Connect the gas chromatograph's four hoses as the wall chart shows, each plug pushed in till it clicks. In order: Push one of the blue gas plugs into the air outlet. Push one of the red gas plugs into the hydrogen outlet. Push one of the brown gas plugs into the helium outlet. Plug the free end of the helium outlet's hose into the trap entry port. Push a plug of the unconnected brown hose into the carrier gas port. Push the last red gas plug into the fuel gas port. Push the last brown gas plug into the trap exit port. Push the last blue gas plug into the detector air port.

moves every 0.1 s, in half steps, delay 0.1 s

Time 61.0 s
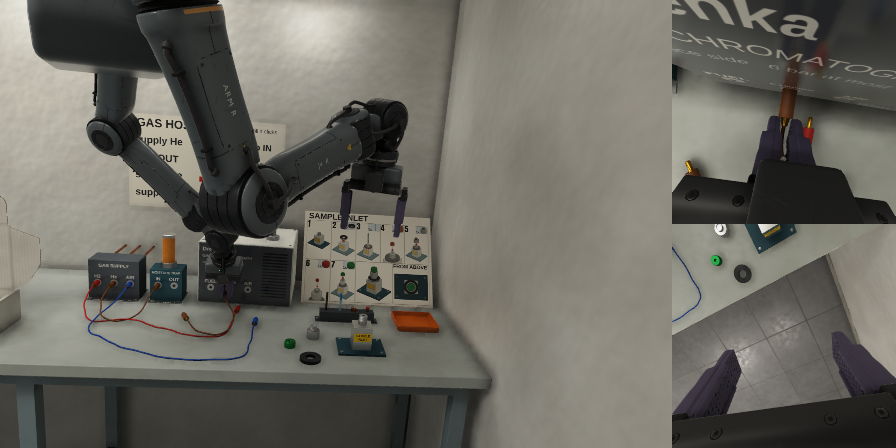C512 R522547489498600508598504481094e472522419 L431625588499591541600501501010e369511551

hold
L500486546
L500490532507496501500
L500494516504498500500
L499498503502498499500e499498503
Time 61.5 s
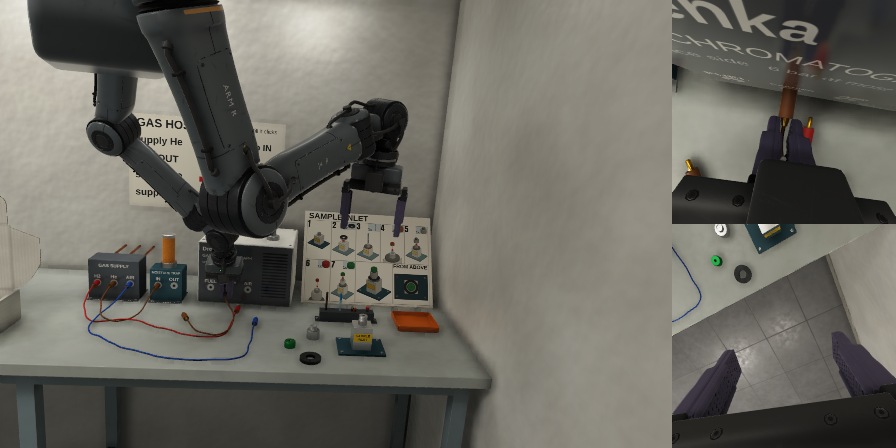C512 R522547489498600508598504481094e472522419 L431625588499592540600501502010e369511550

L501498497
L501500497
hold
hold
L500496500500500500514
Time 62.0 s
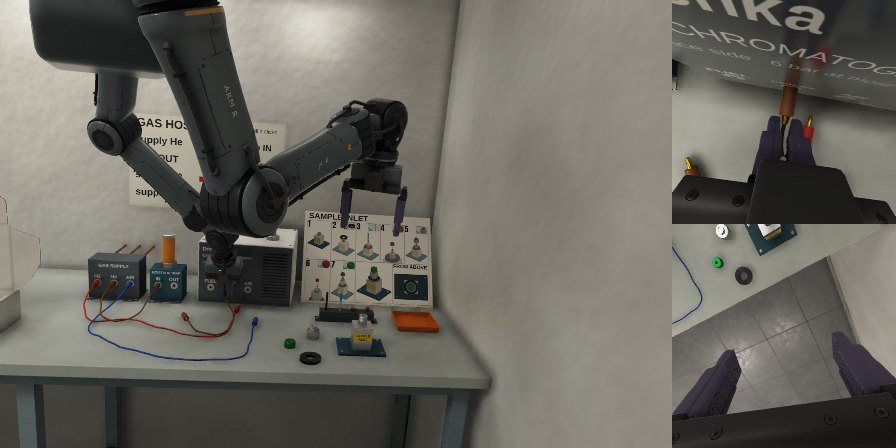C512 R522547490498600508598504481094e472523419 L431625587499591541600500502010e369511550

L500488496
L503478489
L521480481
L541490475
L544502480
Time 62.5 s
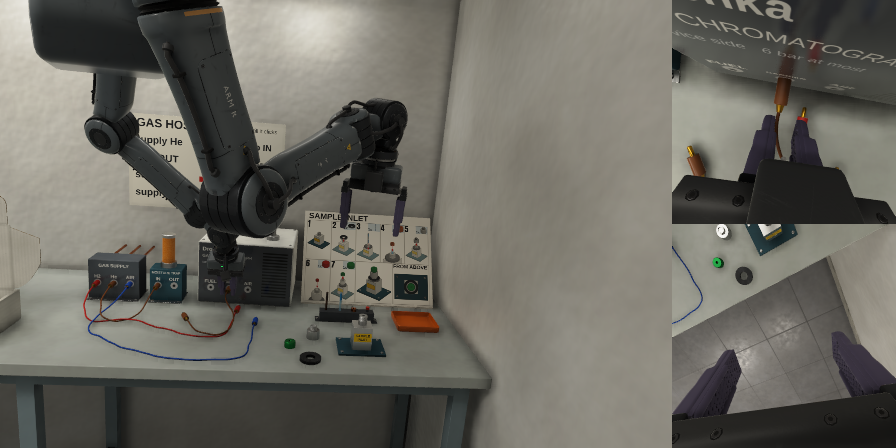C512 R521547490498600508598504481094e472523419 L434621584499591540600500502024e368510550

L531510490
L515508498
hold
hold
hold
L503506505500502500495
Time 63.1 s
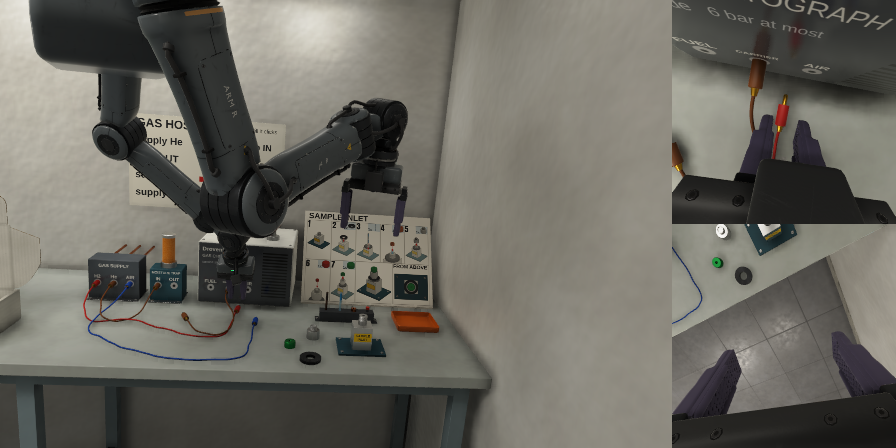C512 R522547490498600508598504481094e472523419 L440622582499591540600500503024e373513549

L504514511
L504526511500502500500
L504536507
L498536501
L492530498
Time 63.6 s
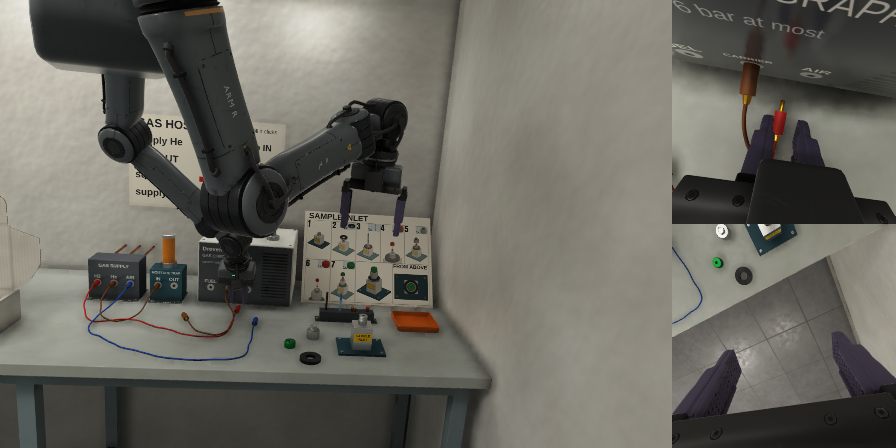C512 R522547490498600508598504481094e472523419 L441628584499591540600501501019e377515548

L492524498
L498520497
hold
L500502500
hold
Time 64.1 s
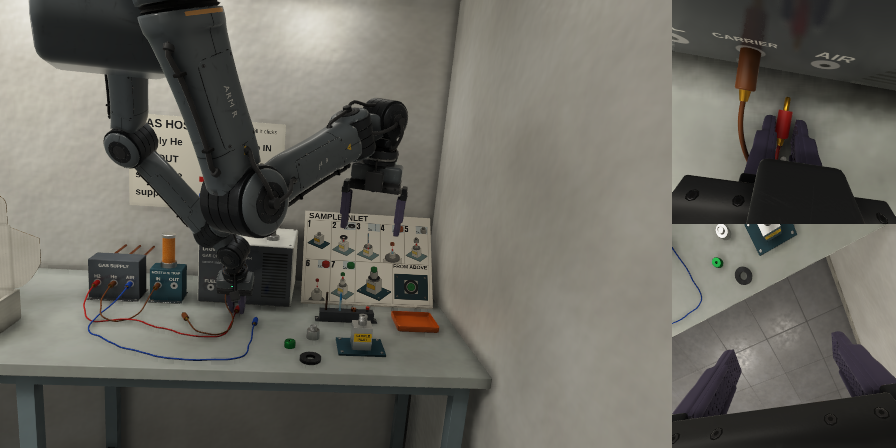C512 R522547490498600508598504481094e472523419 L440634584499591540600500501019e381517546

L498500501500500500481
L500500500
hold
hold
hold
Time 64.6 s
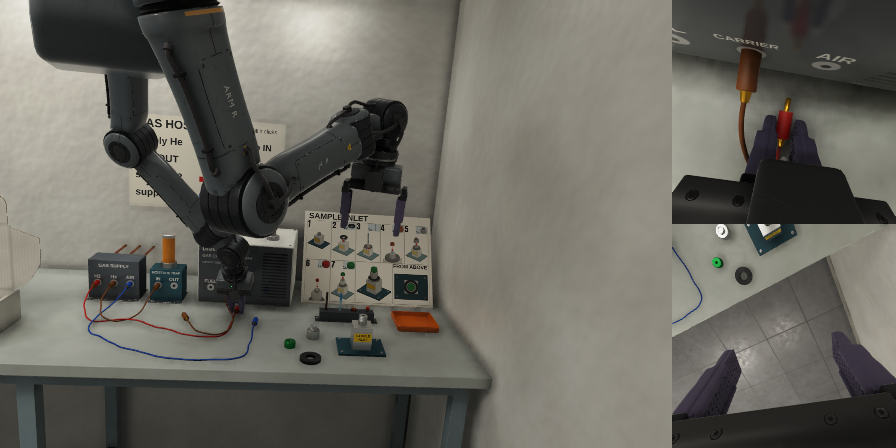C512 R522547490498600508598504481094e472523419 L440634584499591541600500501014e381517546

hold
L500494500
L498486501e490490510
L496470500
L496450500
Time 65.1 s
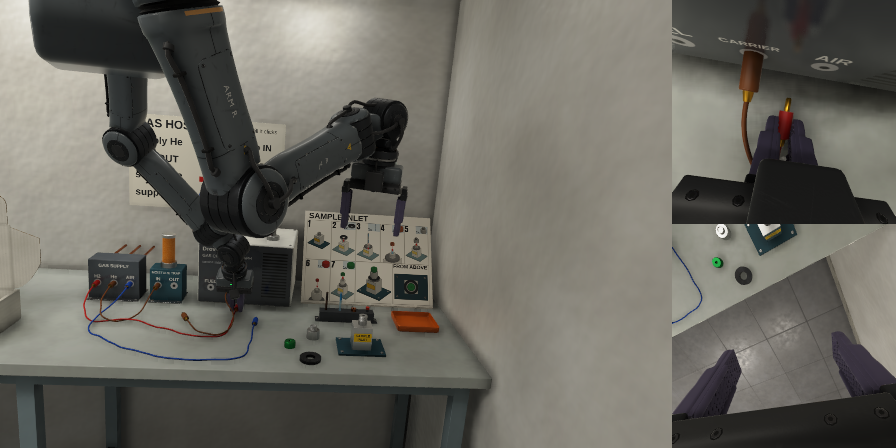C512 R522546490498600508598504481094e472522419 L440632584499591541600500501013e380516547

L480440497
L459440496
L434456493
L416480494500498500500e437458515
L420504501
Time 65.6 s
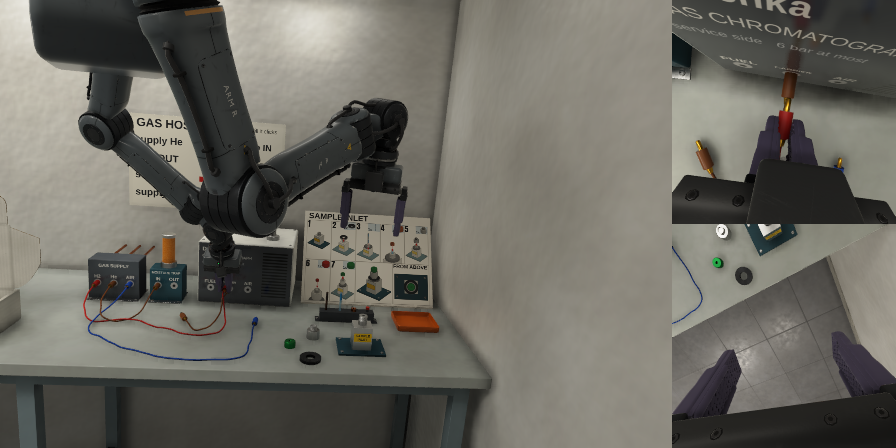C512 R522547490498600508598504481094e472522419 L429618583499591540600500501013e364508551

L441522517
L467528523
L486524519
L497514511
L500506504
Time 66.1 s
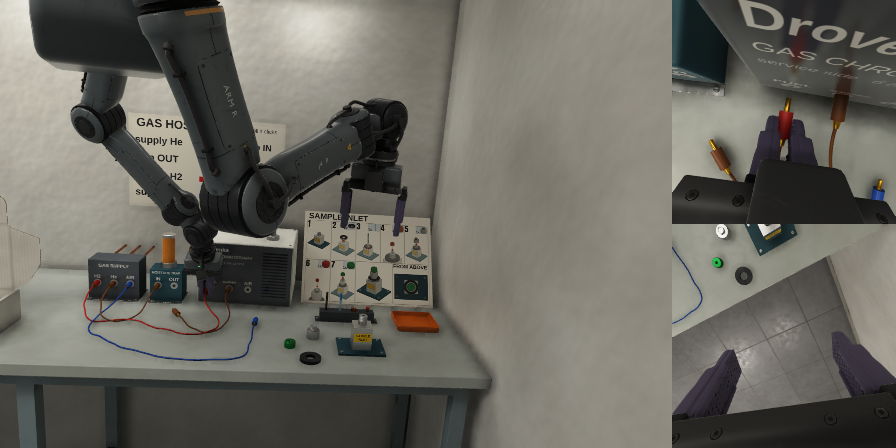C512 R522547490498600508598504481094e472522419 L417623587499591540600500502013e359505552

hold
hold
L499498507
L501498513
L501498518
L500498516502500499500
